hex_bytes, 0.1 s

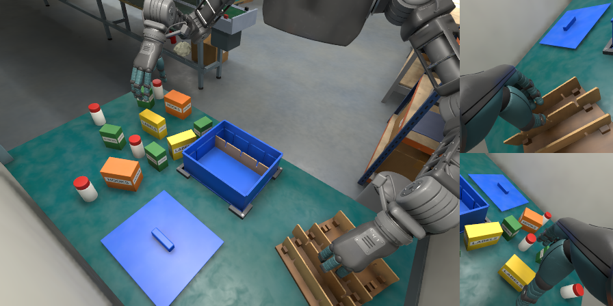R -207 449 668, 0 100 -1, -35 -1 -94, 96, tips 15 -12 123, 21 106 124, 4 106 125, -13 107 122. L 271 528 174, 0 100 0, 90 0 44, 16, tips 15 -32 124, 24 -62 125, 6 -63 125, -10 -40 66. Base. Camera 630, 6 74 67, 100 -8 0

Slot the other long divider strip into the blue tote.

8008008008008008000008008008008008008008008008008008008007F880080D800800800D62800800800800800800800800800800800800800800800
